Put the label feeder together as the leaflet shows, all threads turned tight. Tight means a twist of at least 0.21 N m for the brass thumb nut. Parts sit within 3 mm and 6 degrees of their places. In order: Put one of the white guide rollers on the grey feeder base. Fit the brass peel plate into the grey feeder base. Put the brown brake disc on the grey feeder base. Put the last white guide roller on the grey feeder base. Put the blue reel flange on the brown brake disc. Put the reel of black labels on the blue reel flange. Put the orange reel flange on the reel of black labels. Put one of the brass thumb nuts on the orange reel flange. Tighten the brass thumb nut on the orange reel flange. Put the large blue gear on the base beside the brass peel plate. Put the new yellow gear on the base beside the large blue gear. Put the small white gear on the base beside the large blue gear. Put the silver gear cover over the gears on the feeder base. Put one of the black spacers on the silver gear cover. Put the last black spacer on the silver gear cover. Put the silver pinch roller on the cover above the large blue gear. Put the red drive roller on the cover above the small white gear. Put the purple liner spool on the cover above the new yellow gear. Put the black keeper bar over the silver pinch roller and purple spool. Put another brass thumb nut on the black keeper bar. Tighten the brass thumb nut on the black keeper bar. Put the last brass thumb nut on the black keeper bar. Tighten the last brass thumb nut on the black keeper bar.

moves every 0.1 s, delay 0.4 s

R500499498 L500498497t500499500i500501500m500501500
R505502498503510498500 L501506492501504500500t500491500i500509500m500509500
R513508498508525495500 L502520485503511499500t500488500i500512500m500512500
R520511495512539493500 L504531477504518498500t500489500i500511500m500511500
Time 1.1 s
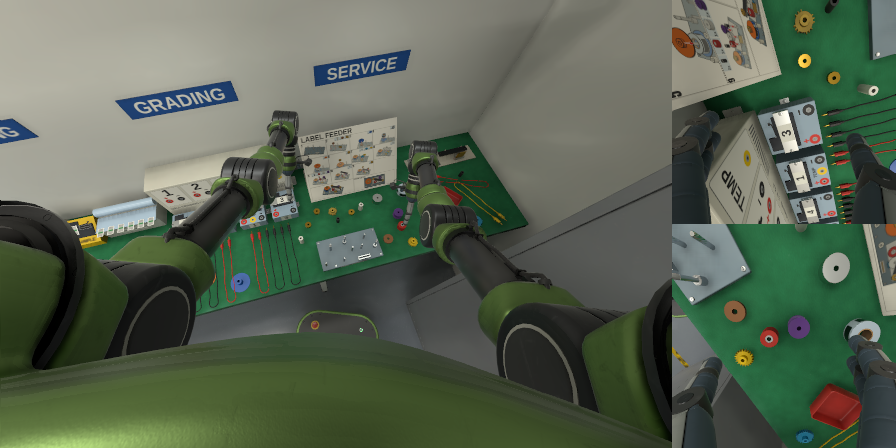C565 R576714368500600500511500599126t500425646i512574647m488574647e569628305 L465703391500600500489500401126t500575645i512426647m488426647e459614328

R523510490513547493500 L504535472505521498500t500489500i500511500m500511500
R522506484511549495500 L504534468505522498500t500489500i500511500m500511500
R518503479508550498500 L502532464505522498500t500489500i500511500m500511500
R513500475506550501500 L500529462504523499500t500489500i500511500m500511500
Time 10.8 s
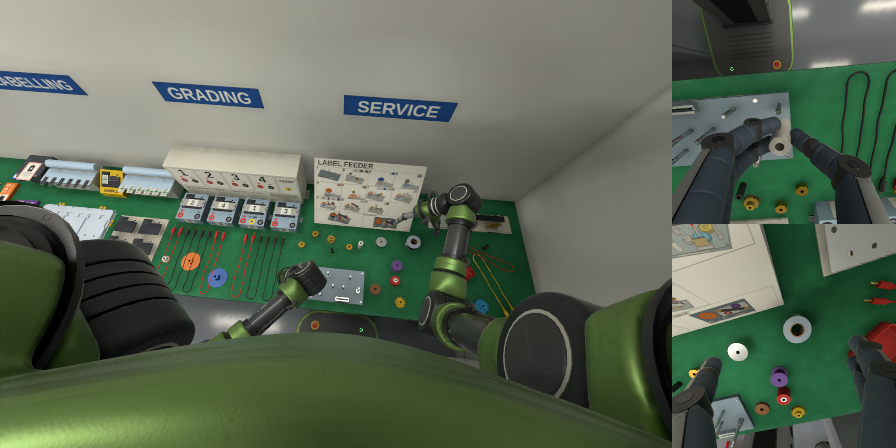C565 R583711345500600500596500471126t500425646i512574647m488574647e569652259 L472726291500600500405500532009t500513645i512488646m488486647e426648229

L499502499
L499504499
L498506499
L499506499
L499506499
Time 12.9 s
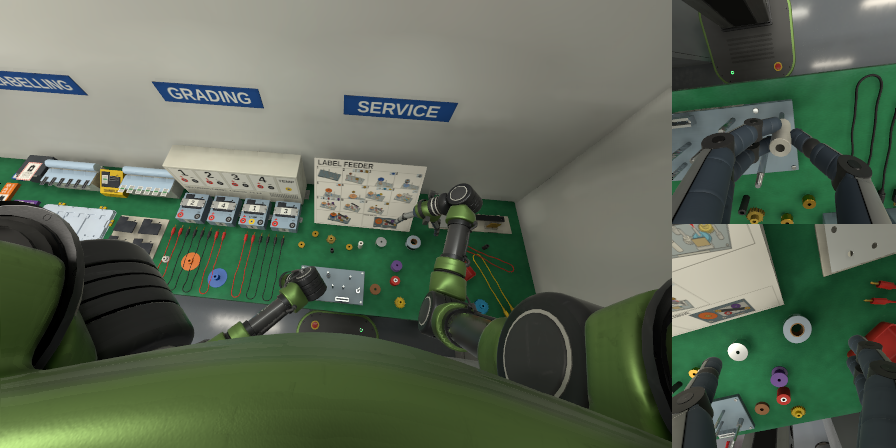C565 R583711345500600500596500471126t500425646i512574647m488574647e569652259 L471729290500600500405500532009t500513645i512489646m488486647e426648229

L500500499
L500501498500499501500
L501503498
L501505498
L500506499
L500506499
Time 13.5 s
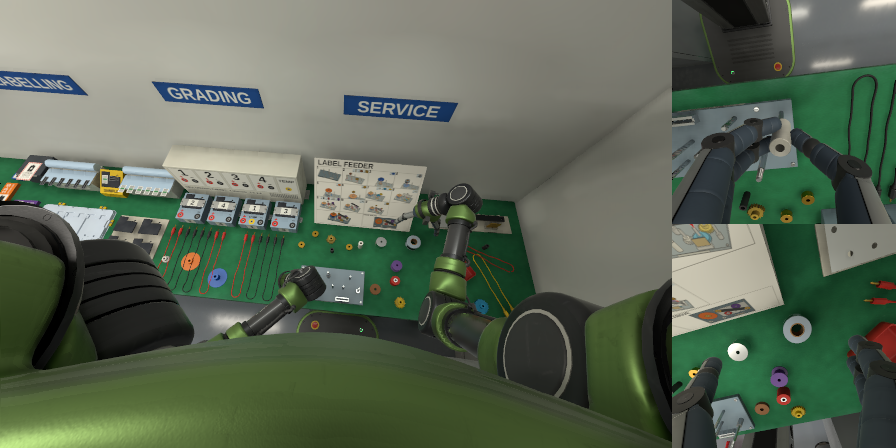C565 R583711345500600500596500471126t500425646i512574647m488574647e569652259 L471728290500600500405500532009t500513645i512489646m488486647e426648229

L500506499
L500506498
L500500499
L500499499
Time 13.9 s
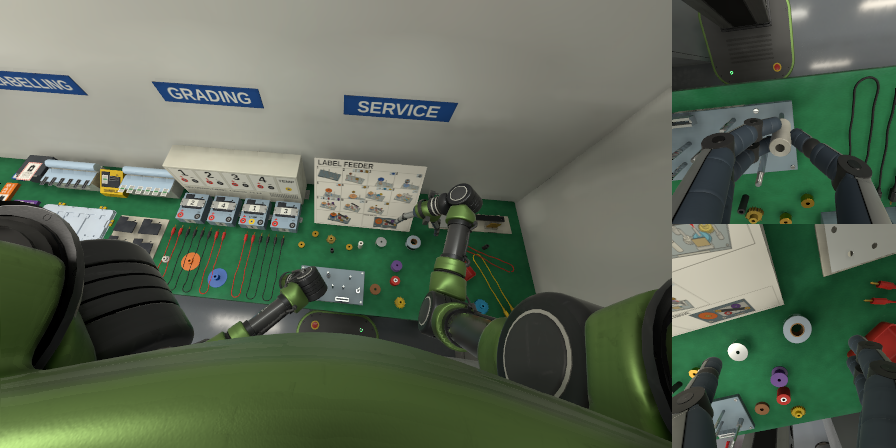C565 R583711345500600500596500471126t500425646i512574647m488574647e569652259 L471730290499600500405499531009t500513645i512489646m488486647e427648230

hold
hold
hold
hold
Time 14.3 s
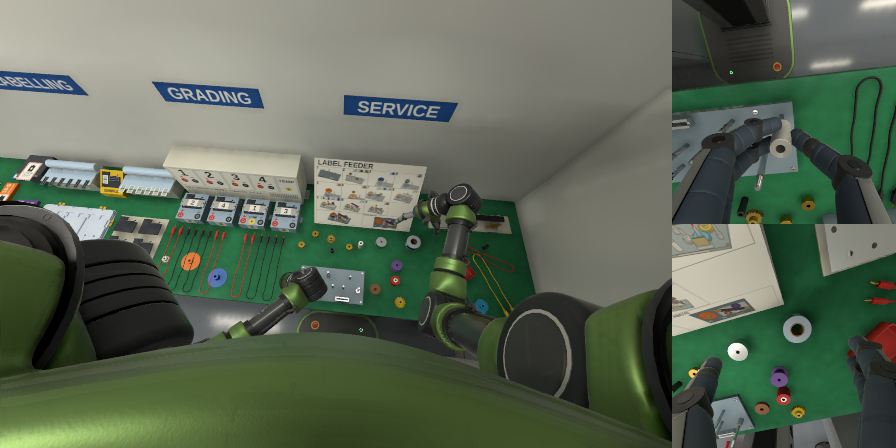C565 R583711345500600500596500471126t500425646i512574647m488574647e569652259 L472730290500600500405500531009t500514645i512489646m488486647e427648230

hold
L499500498501500500500
hold
L499500498502500501500
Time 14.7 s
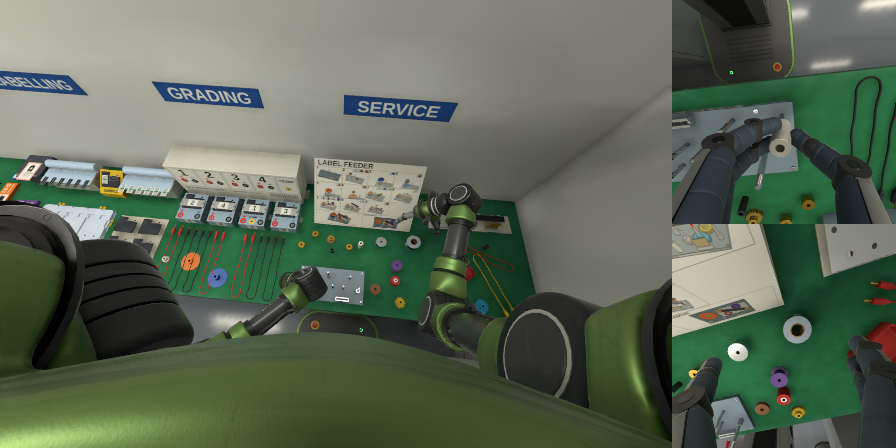C565 R583711345500600500596500471126t500425646i512574647m488574647e569652259 L472730290499600500405500531009t500514645i512489646m488486647e427648230

L500501499
Lm500512496
L501500499
L500500498
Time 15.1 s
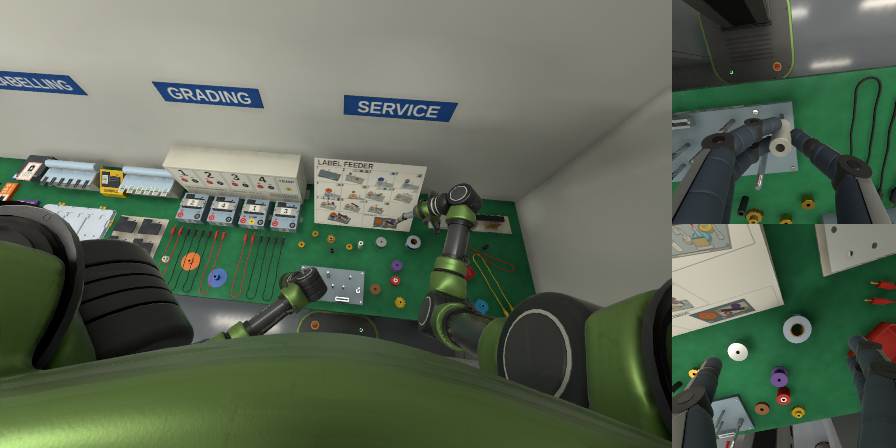C565 R583711345500600500596500471126t500425646i512574647m488574647e569652259 L471730290499600501405499531009t500513645i512489646m488486647e426648230

L499501497
L497501498
L497501500
L499500501
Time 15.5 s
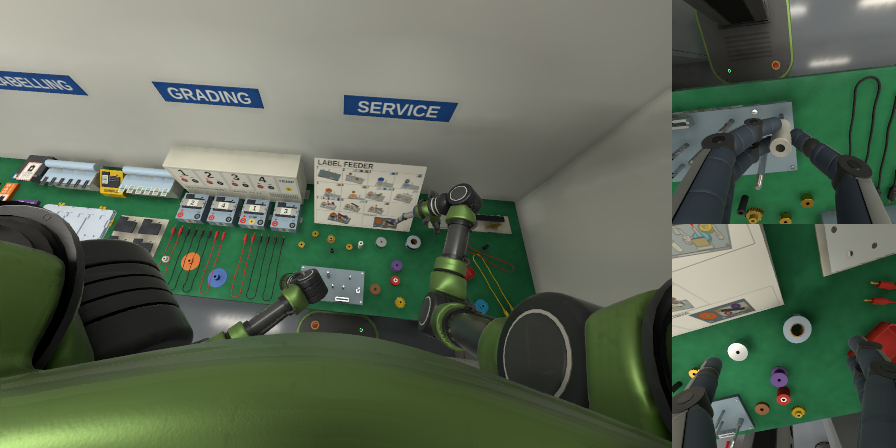C565 R583711345500600500596500471126t500425646i512574647m488574647e569652259 L472730290499600502405498531009t500514645i512489646m488486647e426648231

L501500502
L502501500
L502501498
L501501496
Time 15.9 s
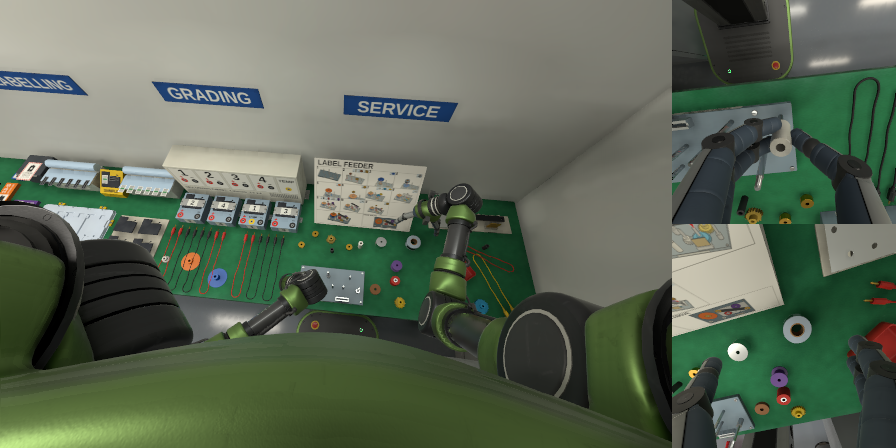C565 R583711345500600500596500471126t500425646i512574647m488574647e569652259 L471730289499600502405498531009t500514645i512489646m488486647e425648230

L499500496
L497500498
L496501501
hold
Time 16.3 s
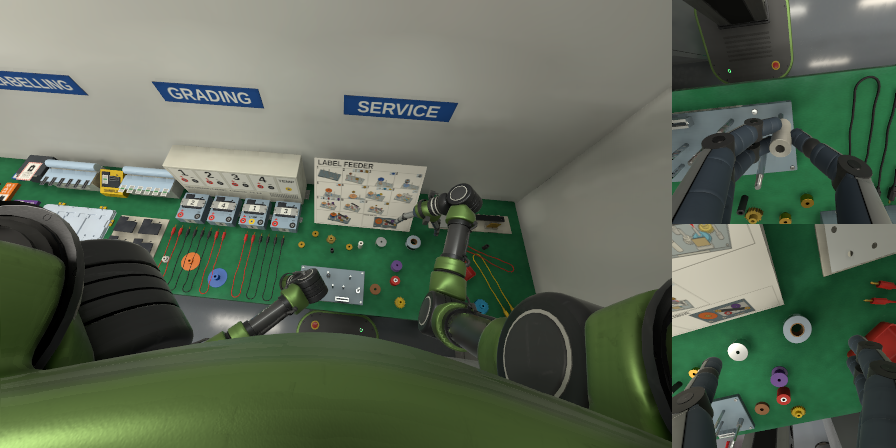C565 R583711345500600500596500471126t500425646i512574647m488574647e569652259 L472730289499600502405498531009t500514645i512489646m488486647e426648231

L500502501
L502502499
hold
L501501499
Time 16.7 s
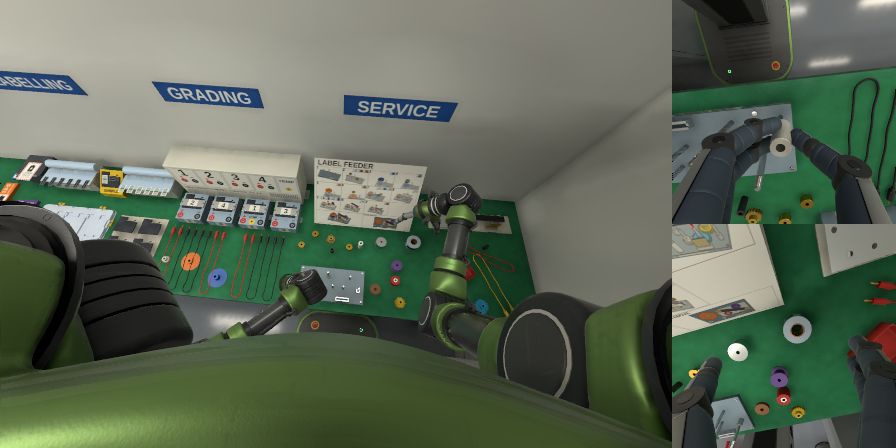C565 R583711345500600500596500471126t500425646i512574647m488574647e569652259 L471730289499600502405498531009t500514645i512489646m488486647e425648230

hold
hold
L500502499499501499500
L501504500
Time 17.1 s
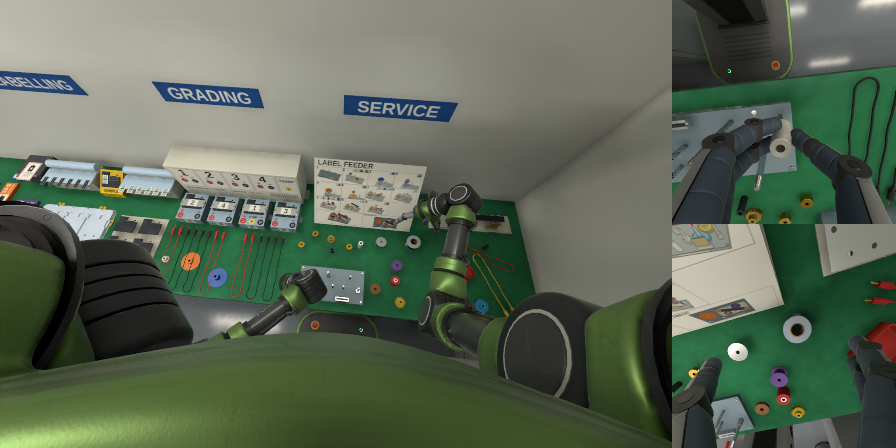C565 R583711345500600500596500471126t500425646i512574647m488574647e569652259 L471730289499600502405498531009t500514645i512489646m488487647e426648230

L501506501498501498500
L501508500
L500500499500500500500
Lt500490497i500505499m500511496
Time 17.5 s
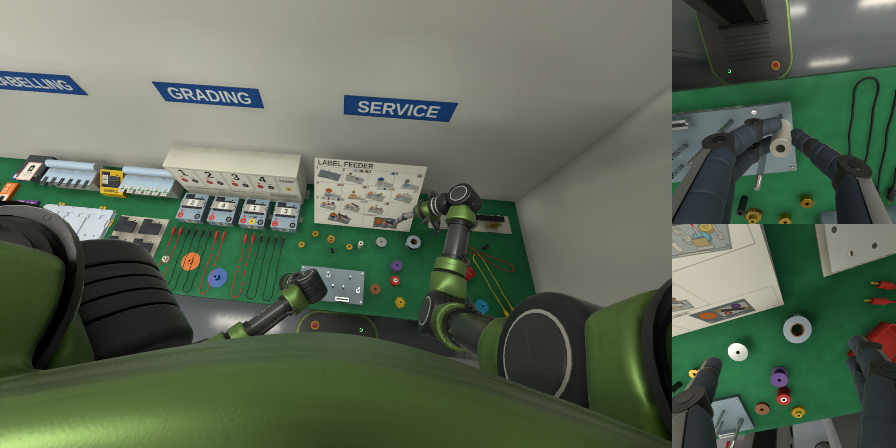C565 R583711345500600500596500471126t500425646i512574647m488574647e569652259 L471730289499600501405499532009t500514645i512489646m488487647e426648230

L500498500500500500500
hold
hold
hold
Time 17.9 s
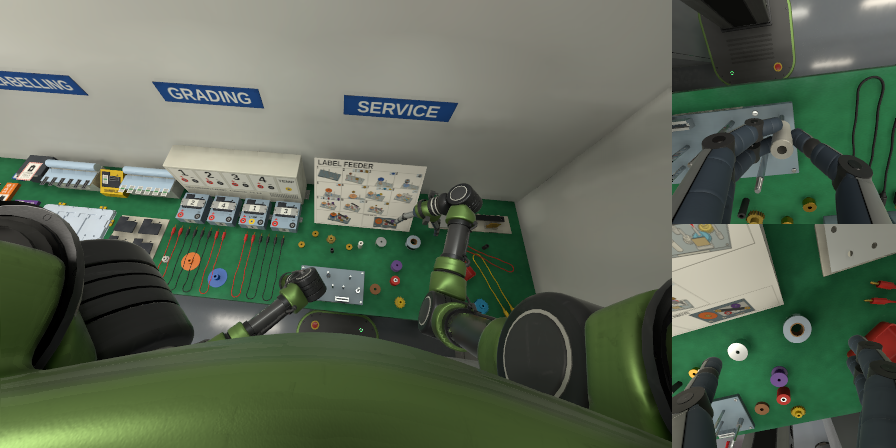C565 R583711345500600500596500471126t500425646i512574647m488574647e569652259 L471731290500600500405500532009t500514645i512490646m488487647e426648230

hold
L500500498
L500501498501500501500
hold
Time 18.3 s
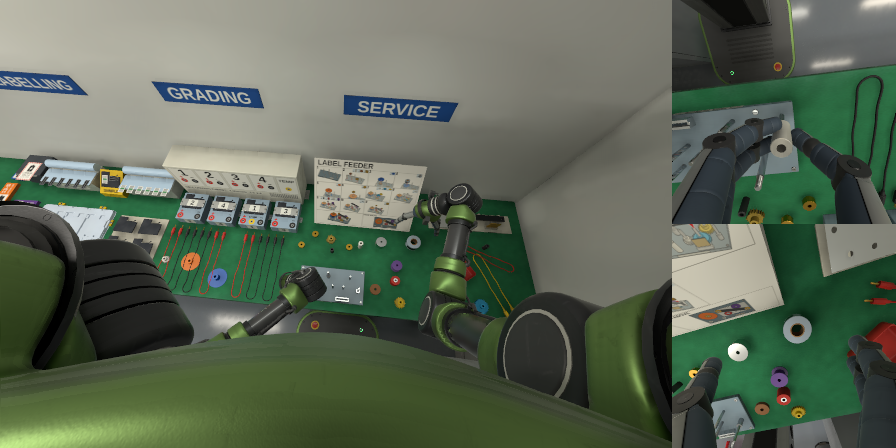C565 R583711345500600500596500471126t500425646i512574647m488574647e569652259 L472730290500600500405500532009t500514646i512489646m488487647e426648230

L500501500501499501500
L500501500
L501501499
L500501497
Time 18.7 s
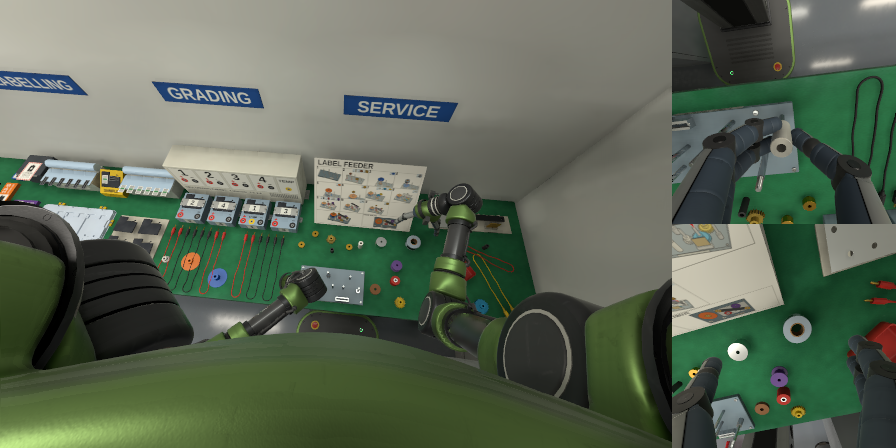C565 R583711345500600500596500471126t500425646i512574647m488574647e569652259 L472731289499600501405499532009t500514646i512489646m488487647e426648230

L499500497
L498500498
L497500500
L498501501
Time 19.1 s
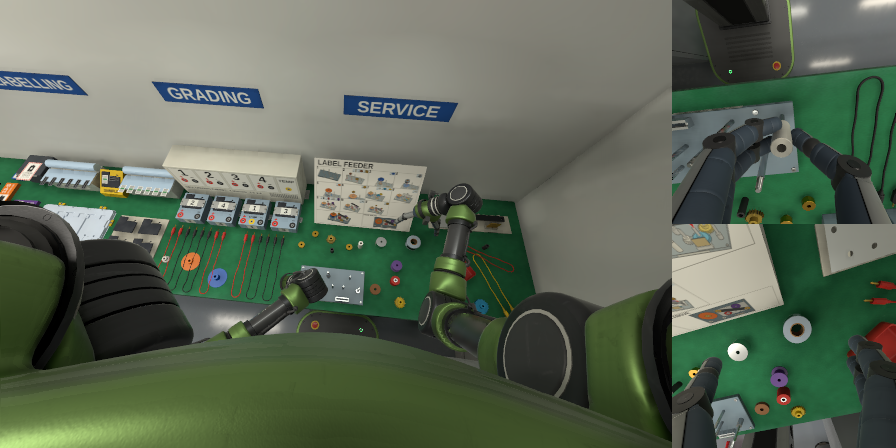C565 R583711345500600500596500471126t500425646i512574647m488574647e569652259 L472731289499600501405499531009t500514646i512489646m488487647e426648231

L500501502
L502501500
L503501498
L501501496
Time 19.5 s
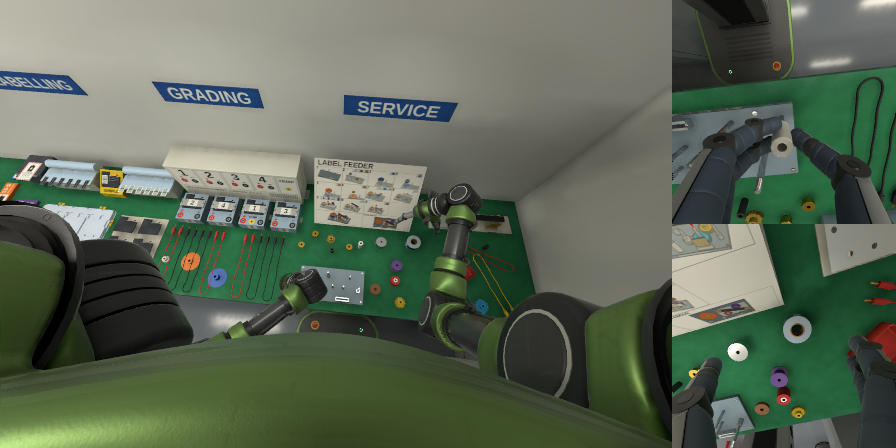C565 R583711345500600500596500471126t500425646i512574647m488574647e569652259 L471731290499600501405499531009t500514646i512489646m488487647e426648230

L498501496
L496501497
L496501500
L497502501
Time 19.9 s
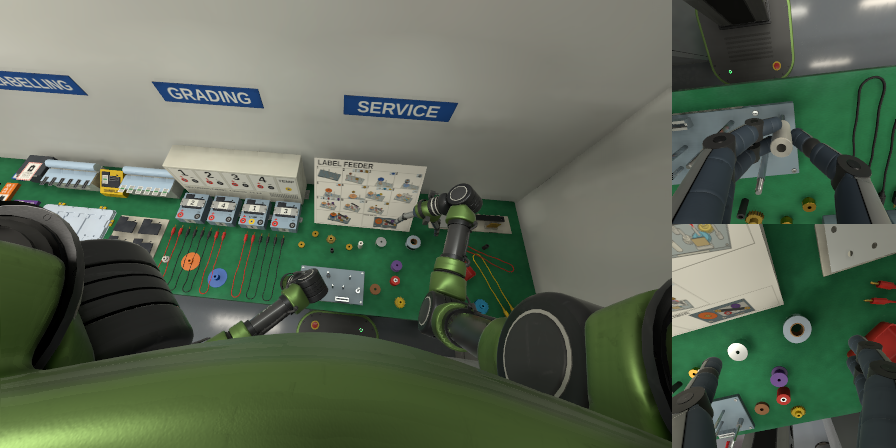C565 R583711345500600500596500471126t500425646i512574647m488574647e569652259 L472732289499600501405499531009t500514646i512489646m488487647e426649231

L499503500
L501503499
L500501499
hold
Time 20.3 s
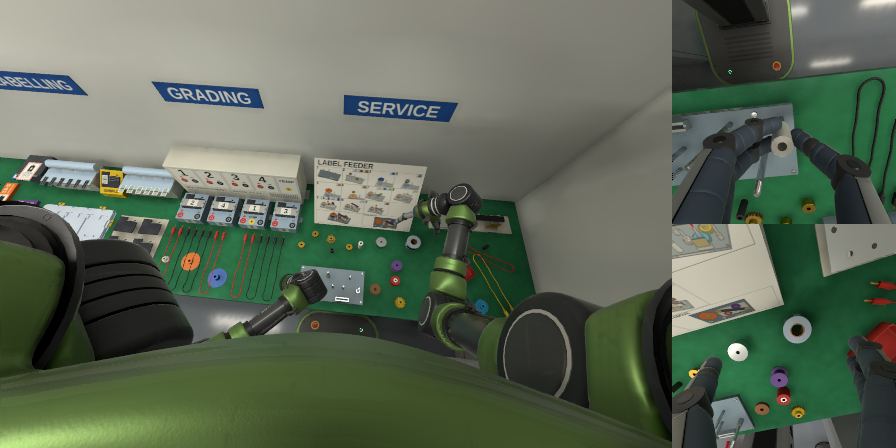C565 R583711345500600500596500471126t500425646i512574647m488574647e569652259 L471732290499600501405499531009t500514646i512489647m488486647e426648230

hold
hold
L500500499
L500502499
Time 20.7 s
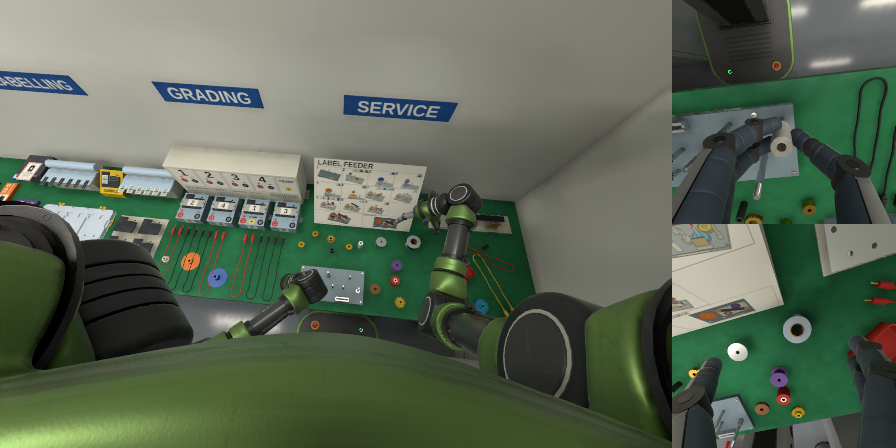C565 R583711344500600500596500471126t500425646i512574647m488574647e569652259 L472733289499600501405499531009t500514646i512489647m488486647e427649231

L500504499
L499506499
L499507499
L499507499
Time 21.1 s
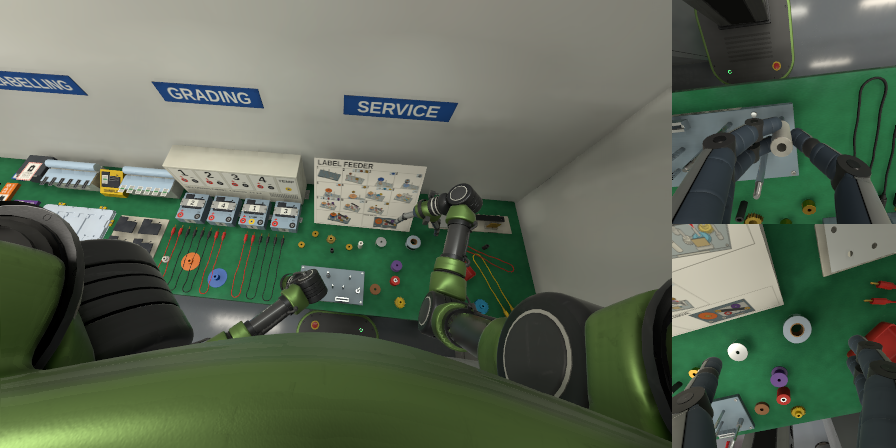C565 R583711345500600500596500471126t500425646i512574647m488574647e569652259 L472733290499600501405499531009t500514646i512489647m488486647e427649231

L499508499500501500500
L499507499
L499507499
L499507499
